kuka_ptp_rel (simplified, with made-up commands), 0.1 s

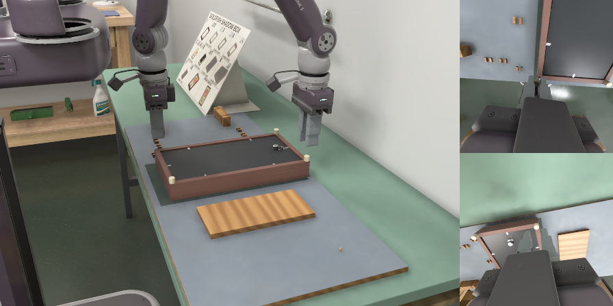R joints -4 65 21 58 0 36 4, 556 -158 112, 0 0 -100, 0 -100 0, 22. L joints -43 38 46 106 3 -10 34, 245 18 99, 1 0 -100, -11 -99 0, 12. Torso joints 826. Base. Camera 83 -977 524, 30 85 -44, 94 -33 0

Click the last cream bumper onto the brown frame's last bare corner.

L: PTP_REL {A1 -0.18, A2 -0.02, A3 -0.05, A4 0.00, A5 -0.70, A6 0.08, A7 1.58}
L: GRIP(6.3)
